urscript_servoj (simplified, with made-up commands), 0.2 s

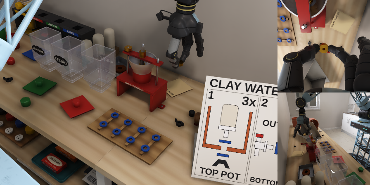R joints -6 42 -8 84 7 54 -6, 822 14 199, 0 0 -100, 100 4 0, 21, tips 0 -23 175, 30 99 175, 0 22 177, -30 96 176. Torso joints 494. Camera 22 -457 728, 62 51 -59, 64 -76 2
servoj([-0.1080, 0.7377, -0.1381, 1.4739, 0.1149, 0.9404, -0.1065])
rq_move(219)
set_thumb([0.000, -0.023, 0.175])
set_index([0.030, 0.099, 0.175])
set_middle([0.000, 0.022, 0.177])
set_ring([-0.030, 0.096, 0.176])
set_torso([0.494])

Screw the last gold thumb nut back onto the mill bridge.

servoj([-0.0561, 0.7091, -0.0289, 1.4488, 0.0210, 0.9880, -0.4648])
rq_move(244)
set_thumb([0.000, -0.013, 0.172])
set_index([0.030, 0.098, 0.175])
set_middle([0.000, 0.006, 0.172])
set_ring([-0.030, 0.094, 0.176])
